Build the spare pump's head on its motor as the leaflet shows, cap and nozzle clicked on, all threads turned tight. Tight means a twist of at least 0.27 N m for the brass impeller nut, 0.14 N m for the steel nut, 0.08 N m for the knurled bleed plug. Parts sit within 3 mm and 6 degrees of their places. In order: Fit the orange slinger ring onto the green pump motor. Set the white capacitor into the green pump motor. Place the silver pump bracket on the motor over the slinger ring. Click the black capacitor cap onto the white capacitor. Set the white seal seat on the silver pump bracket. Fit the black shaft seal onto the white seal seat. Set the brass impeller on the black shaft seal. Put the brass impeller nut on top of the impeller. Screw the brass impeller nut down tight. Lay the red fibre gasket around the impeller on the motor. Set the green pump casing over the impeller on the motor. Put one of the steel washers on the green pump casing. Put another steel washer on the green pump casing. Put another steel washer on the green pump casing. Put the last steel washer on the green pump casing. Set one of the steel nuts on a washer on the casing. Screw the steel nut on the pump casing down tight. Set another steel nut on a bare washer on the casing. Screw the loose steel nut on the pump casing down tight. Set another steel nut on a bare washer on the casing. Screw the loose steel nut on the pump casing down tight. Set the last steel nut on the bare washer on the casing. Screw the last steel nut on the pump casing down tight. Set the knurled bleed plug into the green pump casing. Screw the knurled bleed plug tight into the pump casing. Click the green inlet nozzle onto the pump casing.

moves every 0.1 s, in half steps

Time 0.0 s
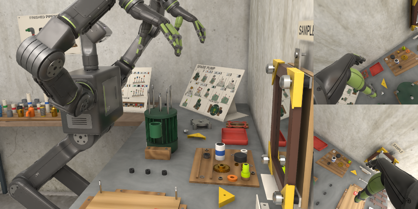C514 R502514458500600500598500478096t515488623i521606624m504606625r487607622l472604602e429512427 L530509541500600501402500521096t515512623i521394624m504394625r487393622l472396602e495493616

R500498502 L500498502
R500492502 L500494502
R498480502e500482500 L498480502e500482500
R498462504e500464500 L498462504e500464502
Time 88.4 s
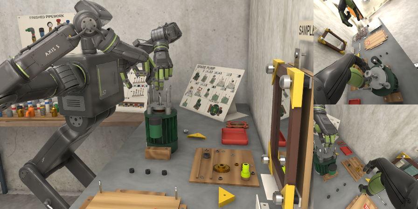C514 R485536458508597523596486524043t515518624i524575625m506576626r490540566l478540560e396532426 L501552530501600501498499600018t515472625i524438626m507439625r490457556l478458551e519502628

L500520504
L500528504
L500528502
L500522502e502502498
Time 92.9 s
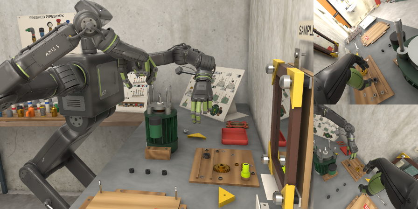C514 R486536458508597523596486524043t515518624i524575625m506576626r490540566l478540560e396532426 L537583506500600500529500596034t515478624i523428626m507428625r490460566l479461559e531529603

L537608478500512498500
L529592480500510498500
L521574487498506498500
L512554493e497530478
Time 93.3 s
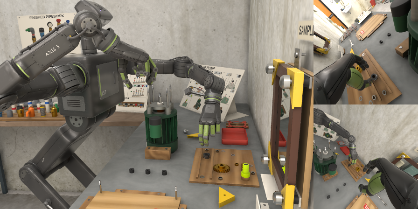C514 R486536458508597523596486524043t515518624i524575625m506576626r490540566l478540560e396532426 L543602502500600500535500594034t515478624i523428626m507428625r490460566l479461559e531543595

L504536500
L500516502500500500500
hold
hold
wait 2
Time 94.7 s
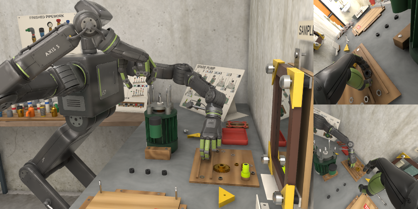C514 R485536458508597523596486524043t515518624i524575625m506576626r490540566l478540560e396532426 L544615502500600500535500594034t515478624i523428626m507428625r490460566l479461559e529551592

L500500502t500495500i500505500m500505500
hold
Li500506500m500505500
L498500502t500495500i500506500m500505500
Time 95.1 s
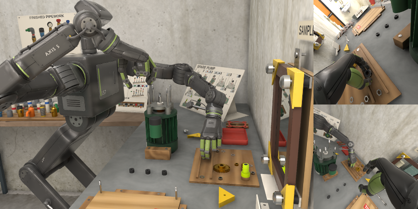C514 R486536458508597523596486524043t515518624i524575625m506576626r490540566l478540560e396532426 L544615502500600500535500594026t515475625i524434626m507433625r490460566l479461559e529551592

Lt500495500i500506500m500505500
Lt500495500i500506500m500505500
Lt500494500i500506500m500505500
Lt500499499i500501499m500505500
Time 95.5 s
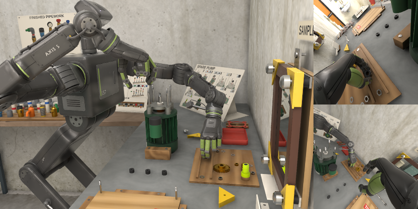C514 R486536458508597523596486524043t515518624i524575625m506576626r490540566l478540560e396532426 L544615502500600501535499594019t515473625i524439626m507439626r490460566l479461559e529551592

Li500500499m500505500
Lt500493498i499504499m500501499
Lt500488498i499507499m499502499r500500498l500500498
Lt500486497m499502498r500500497
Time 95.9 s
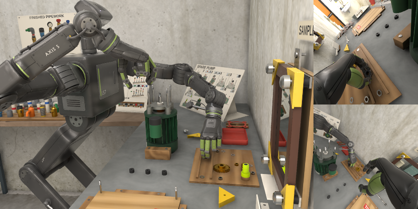C514 R486536458508597523596486524043t515518624i524575625m506576626r490540566l478540560e396532426 L544615501500600500535500594017t515472625i524439626m506440625r490460565l479461558e529551592

Li499507498l501500497
Lt502489498r500500497
Lm500504499r500500497l501499498
Ll500500498
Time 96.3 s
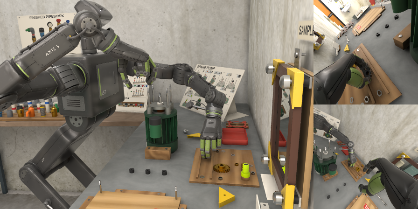C514 R486536458508597523596486524043t515518624i524575625m506576626r490540566l478540560e396532426 L544615501500600500535500594016t514471625i524439626m506440625r490460561l479460555e529551592

Lr500500497l500500498
L498498502
L498486502m500503498r500499497l500499498
L498470502t502490498l500499498
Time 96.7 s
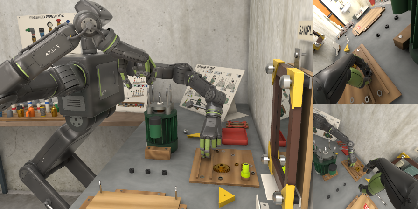C514 R486536458508597523596486524043t515518624i524575625m506576626r490540566l478540560e396532426 L544613501500600500535500594016t515471625i524439626m506441625r490460558l479460553e529551592

L498438504500498500500t502492498m500502499e506460508
L496414506500496500500r499498500l500499500e509444510
L494390506500494498500m500501500
L492382506500492500500
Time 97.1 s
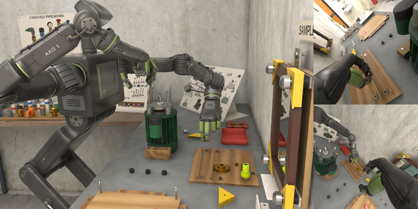C514 R486536458508597523596486524043t515518624i524575625m506576626r490540566l478540560e396531426 L543594502501600501532499595017t515472625i524439626m506440625r490458558l478459553e531540595

L490378507500490500500e499430518
L490378509500488500500e497428512
L490376509500488500500e493430510
L490378509500488500500e489434511
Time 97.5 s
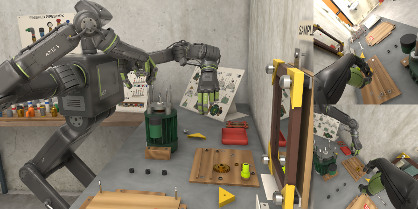C514 R486536458508597523596486524043t515518624i524575625m506576626r490540566l478540560e396532426 L541571503501600501524499597017t515472625i524439626m506440625r490458558l478459553e530525599

L481382513500486500500e485430515
L467386524500484500500
L444408539500484500500t501491498m500502499
L423430554500484502500t501490498
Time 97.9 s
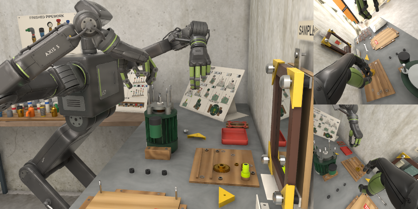C514 R486536458508597523596486524043t515518624i524575625m506576626r490540566l478540560e396532426 L534548508502600501513499599017t515472625i524439626m506440625r490458558l478459553e527511605

L407460563500486502500i499508498r500500499e476454571
L400484568500486500500t502489497i499508497m500503499l500500499e472458574
L398498568500488500500r500499498e472468570
L403506565500490502500l500500499e473476562
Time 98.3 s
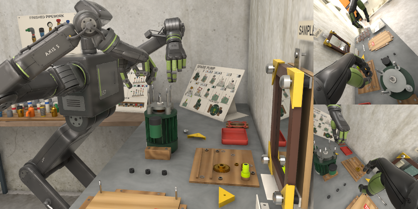C514 R485536458508597523596486524043t515518624i524575625m506576626r490540566l478540560e396532426 L511544524502600500502500600016t515471625i524439626m506441625r490457557l478459552e521502621

L425524550500492502500e480488543
L448538535e489498527
L473538518
L490528509500500502500
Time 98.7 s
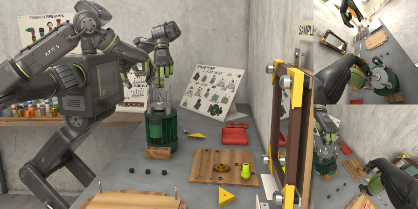C514 R485536458508597523596486524043t515518624i524575625m506576626r490540566l478540560e396532426 L502551530502600500498500600016t515471625i524439626m506441625r490457556l478459552e519501628

L498516504
hold
hold
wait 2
L500512502502500500500
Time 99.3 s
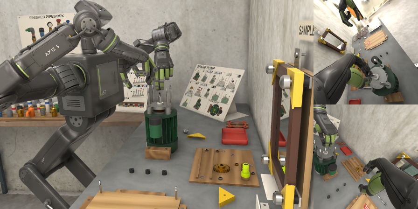C514 R485536458508597523596486524043t515518624i524575625m506576626r490540566l478540560e396532426 L502552530501600500498500600016t515471625i524439626m506441625r490457556l478459552e519502628

L502524500
L502530502
L500528502
L500522504
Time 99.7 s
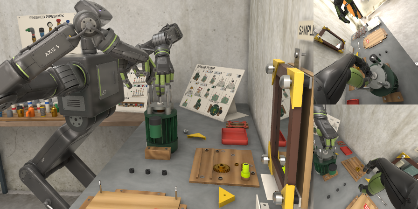C514 R485536458508597523596486524043t515518624i524575625m506576626r490540566l478540560e396532426 L502558530501600501498499600016t515471625i524439626m506441625r490457556l478459552e520504627

L498514502
hold
hold
hold
